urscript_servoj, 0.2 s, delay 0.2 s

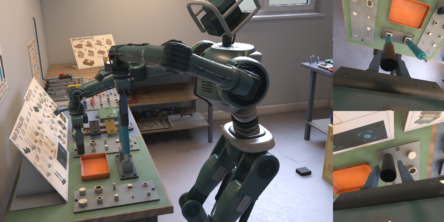R joints 84 8 -104 29 -80 78 -161, 641 -176 854, 0 -1 -100, 1 -100 1, 46. L joints 116 21 -106 91 115 -85 66, 458 57 1055, -1 1 -100, 1 -100 -1, 33. Torso joints 382. Base. Camera 581 1391 1498, -20 -92 -33, -98 22 -3
servoj([1.4704, 0.1473, -1.8134, 0.4999, -1.3995, 1.3628, -2.8043]) # right
rq_move(148) # right
servoj([2.0329, 0.3581, -1.8498, 1.5820, 2.0053, -1.4794, 1.1542]) # left
rq_move(178) # left
set_torso([0.382])
set_base([0.000, 0.000, 0.0000])

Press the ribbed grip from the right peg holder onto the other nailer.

servoj([1.4702, 0.1491, -1.8141, 0.5056, -1.4009, 1.3597, -2.8000]) # right
servoj([2.0192, 0.3597, -1.8560, 1.5917, 1.9910, -1.4637, 1.1611]) # left
rq_move(255) # left
